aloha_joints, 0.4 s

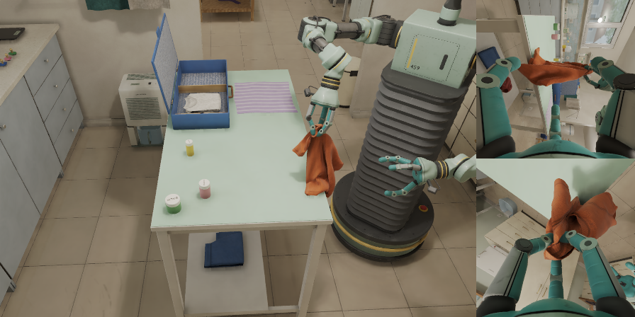R joints 102 33 -95 85 -125 85 80, 667 -177 1070, 47 8 -88, -58 78 -24, 3, tips 0 -8 147, 11 5 147, -6 5 148. L joints 74 46 -106 99 -91 -19 25, 595 72 960, 57 -81 -14, 48 19 86, 120, tips 0 68 146, 59 -34 146, -59 -34 147. Torso joints 376. Base. Camera 1645 237 1855, -60 -46 -66, -60 80 -1
[1.298, 0.806, -1.846, 1.734, -1.581, -0.338, 0.431, 0.85, 0.000, 0.068, 0.146, 0.059, -0.034, 0.146, -0.059, -0.034, 0.147, 1.777, 0.583, -1.654, 1.480, -2.175, 1.488, 1.391, 0.02, 0.000, -0.008, 0.147, 0.011, 0.005, 0.147, -0.006, 0.005, 0.148, 0.376, 0.000, 0.000, 0.000]

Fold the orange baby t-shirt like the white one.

[1.297, 0.807, -1.845, 1.735, -1.579, -0.337, 0.428, 0.85, 0.000, 0.068, 0.146, 0.059, -0.034, 0.146, -0.059, -0.035, 0.146, 1.788, 0.631, -1.651, 1.600, -2.186, 1.502, 1.424, 0.31, 0.000, 0.023, 0.124, -0.027, -0.016, 0.111, 0.031, -0.017, 0.109, 0.376, 0.025, 0.014, -0.026]
